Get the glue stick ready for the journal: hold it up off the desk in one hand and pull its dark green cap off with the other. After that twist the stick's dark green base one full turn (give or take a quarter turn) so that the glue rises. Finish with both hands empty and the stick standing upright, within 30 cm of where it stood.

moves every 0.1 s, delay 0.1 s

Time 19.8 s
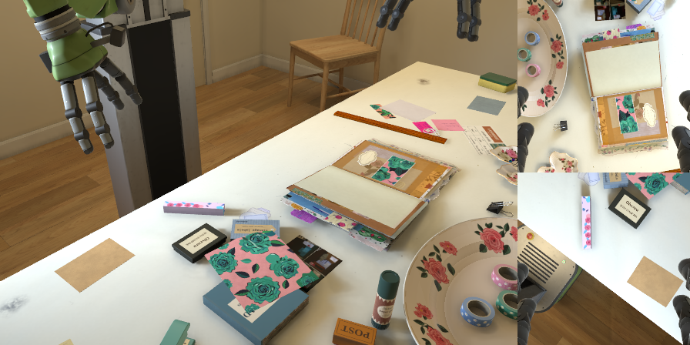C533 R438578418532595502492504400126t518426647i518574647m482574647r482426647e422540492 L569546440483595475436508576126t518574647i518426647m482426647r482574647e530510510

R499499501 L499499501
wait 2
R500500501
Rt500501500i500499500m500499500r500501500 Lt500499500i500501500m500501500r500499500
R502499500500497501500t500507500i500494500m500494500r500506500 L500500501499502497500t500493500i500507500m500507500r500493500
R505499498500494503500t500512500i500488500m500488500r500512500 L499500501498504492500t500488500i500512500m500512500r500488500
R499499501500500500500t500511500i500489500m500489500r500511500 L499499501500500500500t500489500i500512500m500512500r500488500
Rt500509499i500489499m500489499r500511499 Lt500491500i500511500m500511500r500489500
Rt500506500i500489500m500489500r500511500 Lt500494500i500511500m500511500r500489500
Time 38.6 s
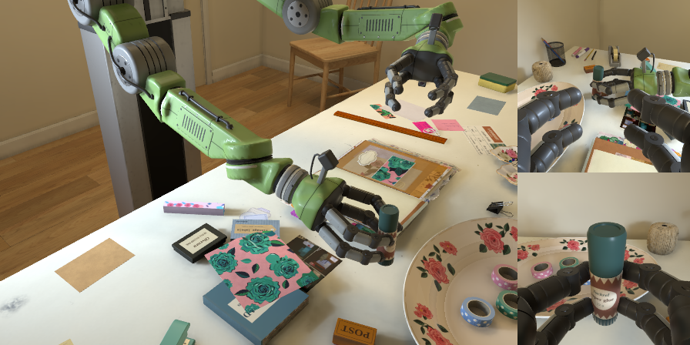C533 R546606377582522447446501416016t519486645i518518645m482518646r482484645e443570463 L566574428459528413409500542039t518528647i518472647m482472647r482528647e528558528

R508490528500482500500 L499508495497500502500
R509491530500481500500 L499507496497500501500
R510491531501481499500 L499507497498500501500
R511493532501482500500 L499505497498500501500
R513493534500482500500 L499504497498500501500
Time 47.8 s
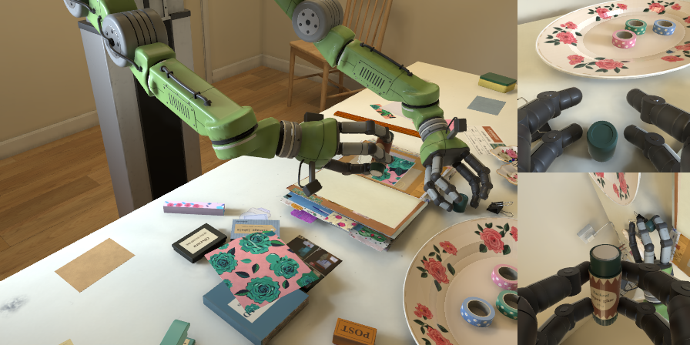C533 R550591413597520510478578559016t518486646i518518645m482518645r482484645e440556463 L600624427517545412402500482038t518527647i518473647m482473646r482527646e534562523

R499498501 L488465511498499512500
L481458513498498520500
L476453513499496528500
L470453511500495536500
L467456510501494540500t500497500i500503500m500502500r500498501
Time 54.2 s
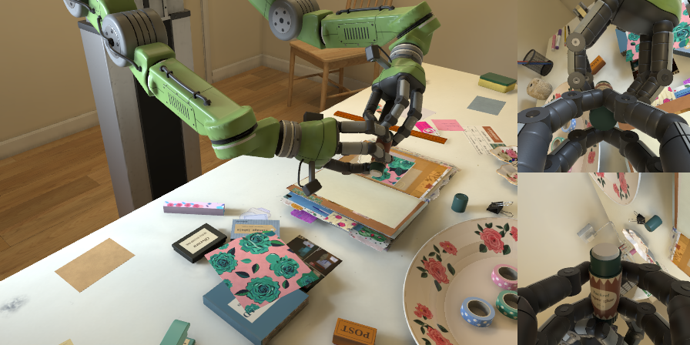C533 R550591413597520510478578559016t518486646i518518645m482518645r482484645e440556463 L554586421467553422456565562000t519503645i518494644m482495646r482505646e520561525

L500499501482529456500
L500499501482529457500
L499500501482529457500
L499499501481529456500
L499499501481530456500
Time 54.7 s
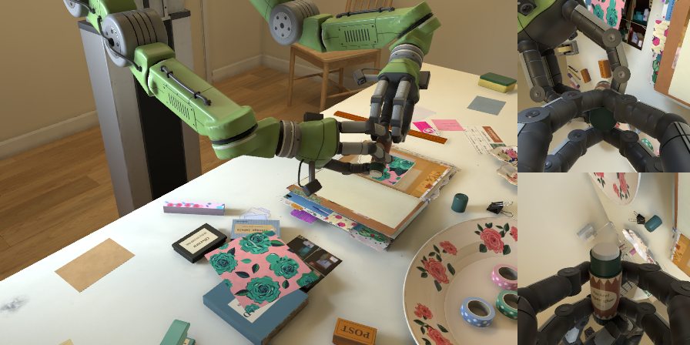C533 R550591413597520510478578559016t518486646i518518645m482518645r482484645e440556463 L554586421467553422547581535000t519503645i518494644m482496646r482505646e521564525

L499499501482530456500
L499499501482529456500
L499499501481529456500t500478486i500530481m500534476r500464475
L499499501481529457500i500529482m500534477r500465476
L499499501482530457500t500476484i500533478m500537473r500461471
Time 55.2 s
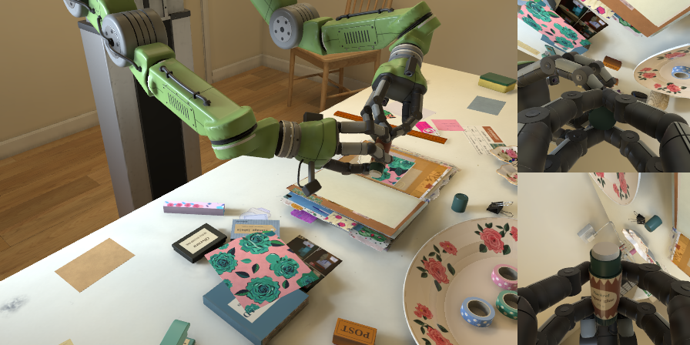C533 R550591413597520510478578559016t518486646i518518645m482518646r482484645e440556463 L554586421467552422594522475000t519503645i518494644m482496646r482506647e521566524

L498499500482530456500t499473481i500536473m500539468r500457466
L497500500482529457500t499474482i500535475m500538470r500458467
L498500501484525463500i500536474m500539469r500457467
Rr500540474 L499500501487520470500i500535475m500538469r500458467
L499500501492512482500t500482488i500526484m500528480r500468478
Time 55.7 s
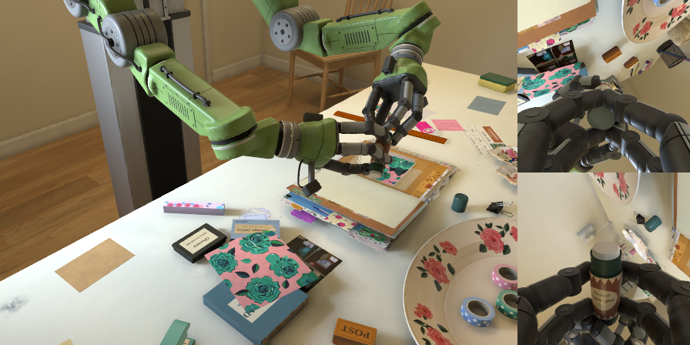C533 R550591413597520510478578559016t518487646i518518645m482518646r482485645e440556463 L554586421467553422560448439000t519503645i518494644m482497645r482506647e521568524

Lt500500498i500506497m500505495r500491494
L499500501500501499500t500513501i500490502m500487500r500510499
Lt500514502i500488503m500486501r500512500
Li500487503m500487502
R499500501501500500500 Li500492502m500492502
